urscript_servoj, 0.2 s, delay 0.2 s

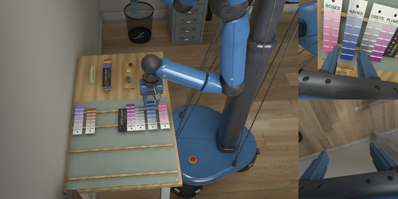R joints 33 15 98 0 -113 -33, 448 -455 94, 0 0 -100, 0 100 0, 94. L joints -3 -17 127 0 -110 -78, 318 201 57, 0 0 -100, 99 15 0, 43. Torso joints 695. Base. Camera 260 1079 1121, 5 -64 -77, -100 -6 -1
servoj([0.5766, 0.2683, 1.7041, 0.0005, -1.9727, -0.5764]) # right
rq_move(0) # right
servoj([-0.0601, -0.3042, 2.2136, 0.0018, -1.9119, -1.3587]) # left
rq_move(139) # left
set_torso([0.695])
set_base([0.000, 0.000, 0.0000])

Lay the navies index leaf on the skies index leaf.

servoj([0.0884, -0.3252, 2.1560, -0.0079, -1.8309, -1.5108]) # left
set_base([0.000, 0.000, 0.0003])
